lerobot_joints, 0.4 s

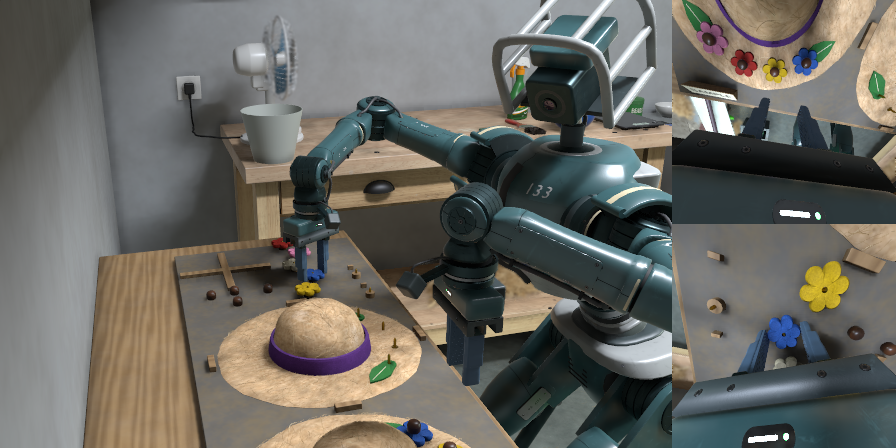R joints 115 58 -117 111 -80 80 -69, 424 -269 34, 0 0 -100, 88 48 0, 45. L joints 108 72 -86 116 -75 105 -135, 374 321 140, 0 -1 -100, -3 -100 1, 40. Torso joints 268. Base. Camera 756 1083 639, -26 -90 -34, -96 28 -2
{"right_j1.pos": 114.6, "right_j2.pos": 57.9, "right_j3.pos": -117.0, "right_j4.pos": 111.4, "right_j5.pos": -79.9, "right_j6.pos": 80.1, "right_j7.pos": -68.9, "right_grip.pos": 41, "left_j1.pos": 107.8, "left_j2.pos": 71.7, "left_j3.pos": -86.2, "left_j4.pos": 115.7, "left_j5.pos": -75.4, "left_j6.pos": 105.4, "left_j7.pos": -135.4, "left_grip.pos": 36, "t1.pos": 268.4, "forward.pos": 0.0, "left.pos": 0.0, "turn_left.pos": 0.0}

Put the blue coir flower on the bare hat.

{"right_j1.pos": 117.0, "right_j2.pos": 56.4, "right_j3.pos": -114.5, "right_j4.pos": 111.3, "right_j5.pos": -76.8, "right_j6.pos": 83.5, "right_j7.pos": -67.5, "right_grip.pos": 39, "left_j1.pos": 107.8, "left_j2.pos": 71.7, "left_j3.pos": -86.3, "left_j4.pos": 115.7, "left_j5.pos": -75.4, "left_j6.pos": 105.4, "left_j7.pos": -135.5, "left_grip.pos": 36, "t1.pos": 268.4, "forward.pos": 0.0, "left.pos": -0.2, "turn_left.pos": 0.0}
